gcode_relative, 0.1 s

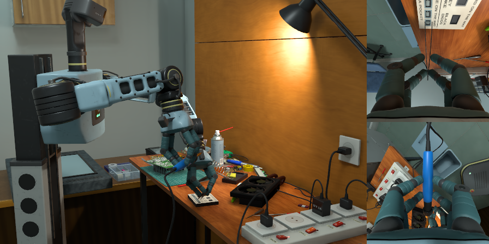R 419 -355 224, 20 -17 -96, -92 31 -25, 13, tips 19 -14 131, 19 15 130, -19 15 130, -19 -15 130. L 480 -154 70, 17 -55 -82, 95 30 0, 10, tips 19 12 131, 19 -13 131, -19 -8 131, -19 8 132. Base. Camera 437 -1431 517, -2 98 -17, 100 1 -1

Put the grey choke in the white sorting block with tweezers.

T1 G91 G1 X0.6 Y2.6 Z-0.3 A0.2 B0.1 C0.0 S0.0
T2 G91 G1 X-3.1 Y12.5 Z7.8 A0.0 B-0.1 C-2.0 S9.5
